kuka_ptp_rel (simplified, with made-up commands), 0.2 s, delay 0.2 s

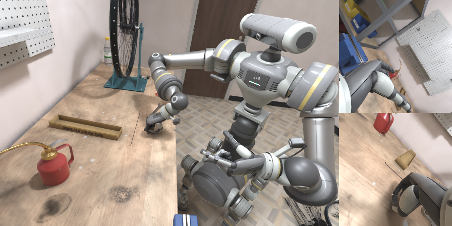R joints 85 57 -94 128 -144 98 -62, 509 -238 888, 0 0 -100, 71 -70 0, 0, tips 15 32 90, 16 44 91, 6 36 58, -8 34 52, -18 33 47. L joints 37 30 -9 116 80 -48 73, 595 86 1125, 0 -99 11, -98 2 20, 55, tips 13 8 104, 13 -83 105, 5 -37 62, -9 -34 56, -18 -33 51. Torso joints 222. Camera 938 215 1413, -64 -55 -54, -71 69 13

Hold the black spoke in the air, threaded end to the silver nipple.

R: PTP_REL {A1 4.04, A2 0.98, A3 3.13, A4 1.75, A5 4.77, A6 2.26, A7 -3.81}
L: PTP_REL {A1 2.25, A2 -1.35, A3 -5.05, A4 0.71, A5 -5.36, A6 -0.71, A7 -2.63}
L: GRIP(31.3)
L: SET_thumb({thumb_x 0.0, thumb_y -1.0, thumb_z -1.4})
L: SET_index({index_x 0.1, index_y 7.1, index_z -4.8})
